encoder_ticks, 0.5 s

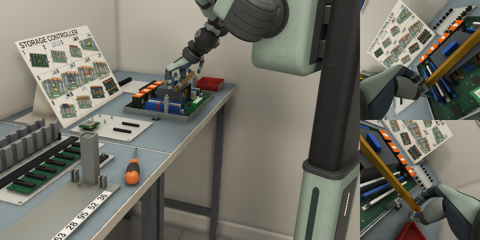R joints 121 0 -16 96 -32 8 -26, 569 -206 88, 0 0 -100, 89 46 0, 24, tips 13 21 105, 20 58 105, 6 58 105, -8 34 55. L joints 119 -11 48 114 68 10 59, 439 56 95, 0 0 -100, -87 -50 0, 0, tips 19 -33 104, 17 -46 105, 6 -45 105, -8 -36 47. Torso joints 805. Base. Camera -434 1052 481, 61 -71 -36, -75 -66 2
3427,2045,1869,3138,1687,2135,1754,24,13,21,105,20,58,105,6,58,105,-8,34,55,3403,1927,2599,3348,2827,2167,2715,0,19,-33,104,17,-46,105,6,-45,105,-8,-36,47,805,0,0,2048

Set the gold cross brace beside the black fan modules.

3418,2046,1870,3135,1688,2141,1752,24,13,21,105,20,57,105,6,57,105,-8,34,55,3403,1927,2599,3348,2828,2167,2717,1,18,-59,91,15,-24,92,5,-40,103,-8,-37,47,805,0,0,2048
